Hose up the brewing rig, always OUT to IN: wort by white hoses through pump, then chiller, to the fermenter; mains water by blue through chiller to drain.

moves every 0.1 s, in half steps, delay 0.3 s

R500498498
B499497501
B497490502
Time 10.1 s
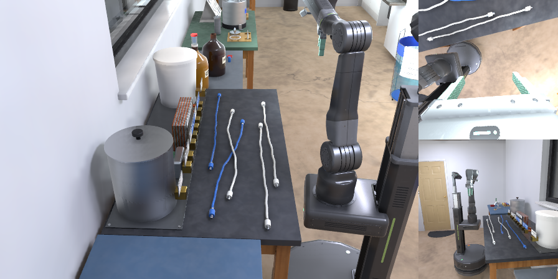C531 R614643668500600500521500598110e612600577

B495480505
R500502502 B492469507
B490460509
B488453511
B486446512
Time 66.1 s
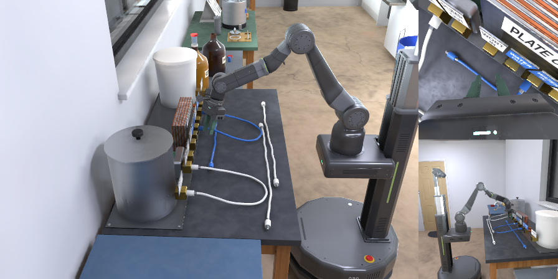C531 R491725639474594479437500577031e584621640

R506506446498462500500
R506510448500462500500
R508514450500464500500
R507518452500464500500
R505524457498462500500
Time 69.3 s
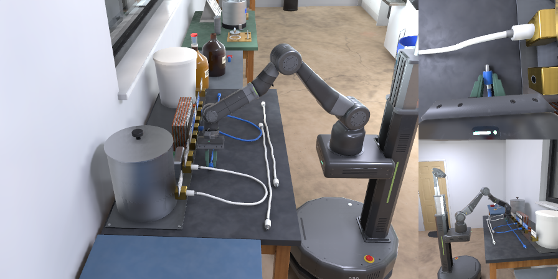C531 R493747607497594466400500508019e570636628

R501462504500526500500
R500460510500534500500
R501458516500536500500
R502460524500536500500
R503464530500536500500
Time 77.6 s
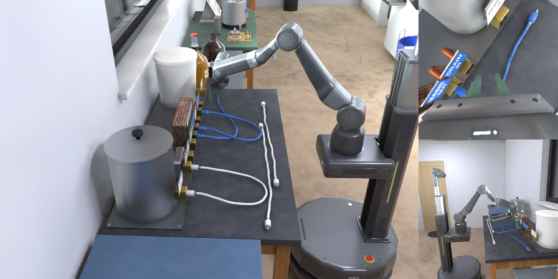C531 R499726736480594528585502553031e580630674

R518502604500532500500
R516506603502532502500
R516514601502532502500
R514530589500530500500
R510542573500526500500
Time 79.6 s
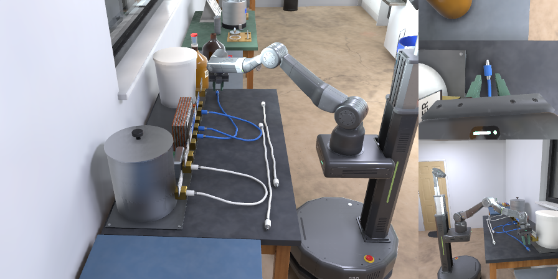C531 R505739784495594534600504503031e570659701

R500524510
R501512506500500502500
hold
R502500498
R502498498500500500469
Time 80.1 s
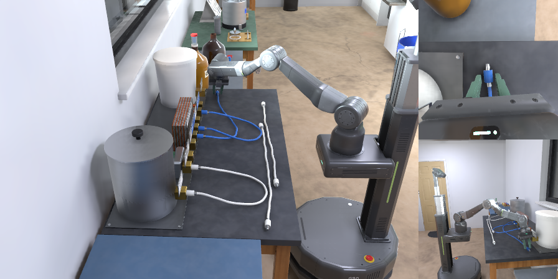C531 R504746787493594534600507503031e570664703

hold
hold
hold
hold
hold
hold
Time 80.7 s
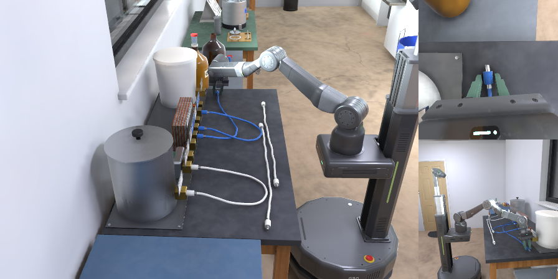C531 R504747787492594534600507503020e570664704

hold
R500480498500496500500
R499462496500492500500
R501450492500484500500
R500448486500472500500
R500444474502466498500
R498448460502464498500
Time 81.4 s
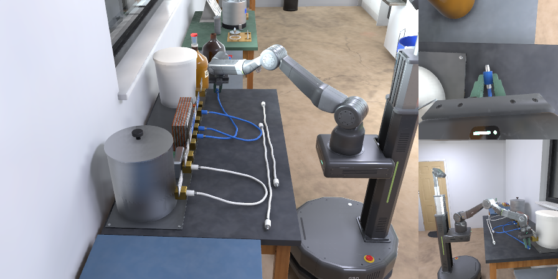C531 R504740787490594533599507510019e571660703

R498460446500464498500
R499472439500464498500
R498482436500462498500
R497490432500462500500
R499494431500464500500
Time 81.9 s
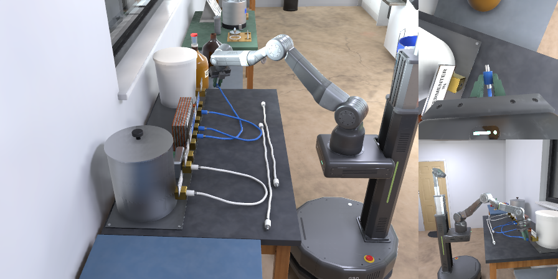C531 R503729775481594529590505543019e576646696

R499494431502464498500
R497494432502464498500
R499494431500464498500
R499494431500462500500
R499494431502462500500
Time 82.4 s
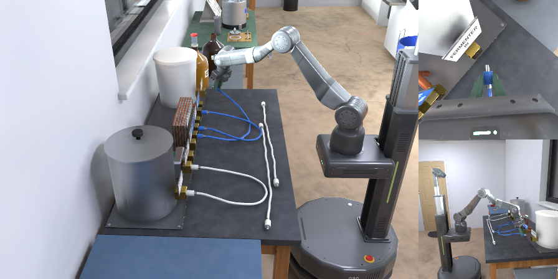C531 R502728757473594522570503572019e581635687

R499494431502464500500
R497496432500464498500
R495502432500462498500
R490508435502462500500
R483518446502466500500
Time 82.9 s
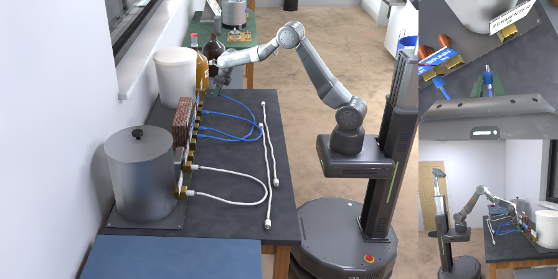C531 R502727738468594513540501591019e584628679

R480528461500470500500
R478532479500476500500
R482526491500486500500
R489516498500494500500
R496506499500498502500
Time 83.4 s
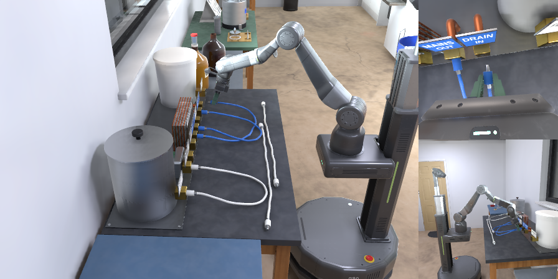C531 R497733726466594503511500599019e581630677

hold
hold
hold
R494498499
R484498501502500498500
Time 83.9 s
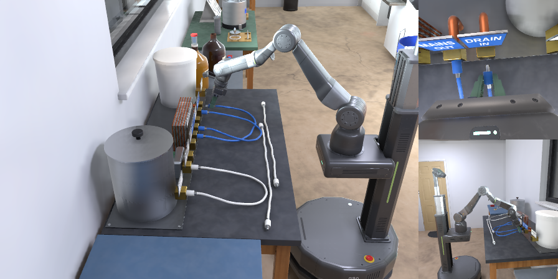C531 R495736726465594502508500600019e579631677

R482498499
R484498499
R488498500
R488498500
R492498499
R494498499
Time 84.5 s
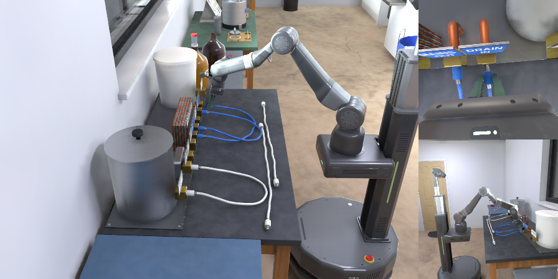C531 R491736726466594503508500600019e576634678

hold
hold
R486498500
R476498500
R470498501
R464498502
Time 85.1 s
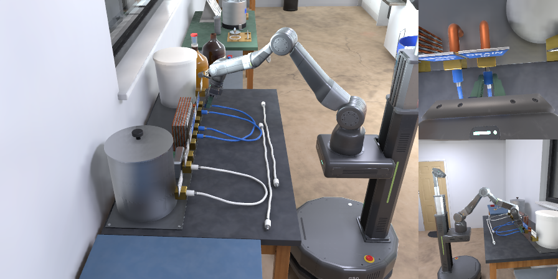C531 R490736726467594503508500600019e575636678

R464498502
R472500502
R484498501
R496498499
R502498498
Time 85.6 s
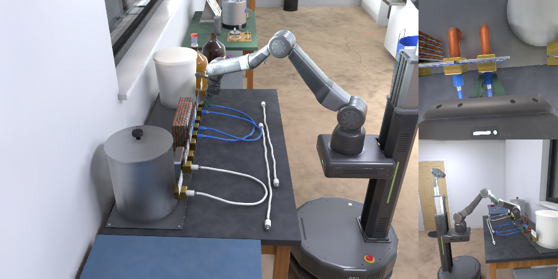C531 R488735727470595502508500600019e573638678

R506498497
R506498497
hold
hold
R506498497500498500512
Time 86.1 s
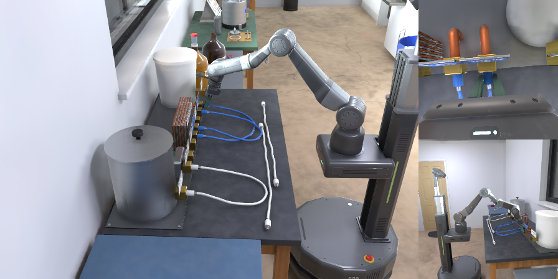C531 R488736726467594503508499600019e575636678

hold
R506498497500500500500
hold
hold
hold
R502498498
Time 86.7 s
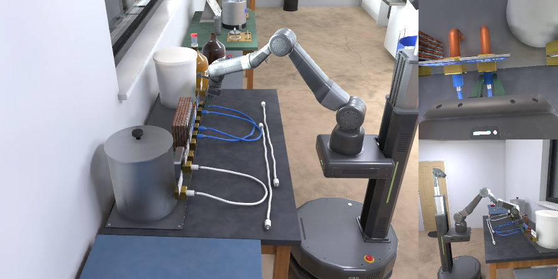C531 R488736726466594503508499600031e575636678

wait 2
R508478499
R516458498500502500493
R529446493500510500500
R538446486500520500500
R549462474500530500500
R559480466500536500500
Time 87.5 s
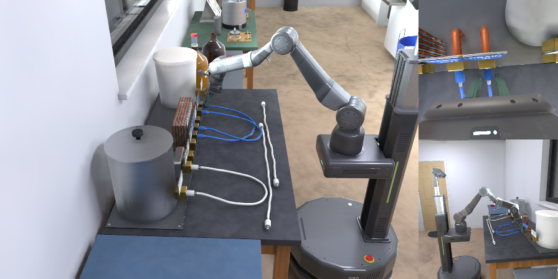C531 R491730726466594503509500600031e579631676

R565494461500538500500
R564500459500538500500
R564504457500538500500
R564504459500538500500
R566504459500538500500
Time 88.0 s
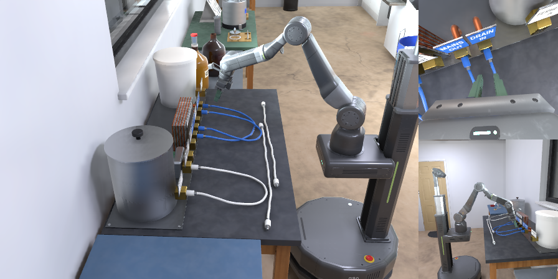C531 R506723718469594513539500592024e591618667

R566504459500538500500
R566502457500538500500
R564502457500538500500
R566504459500538498500
R566504459500538498500
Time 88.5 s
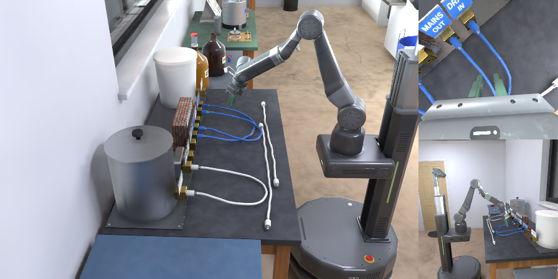C531 R524725707475594524569500572024e602611658

R566504459500538500500
R566506459498538500500
R566512459498538500500
R565520463500538500500
R555534475500536500500
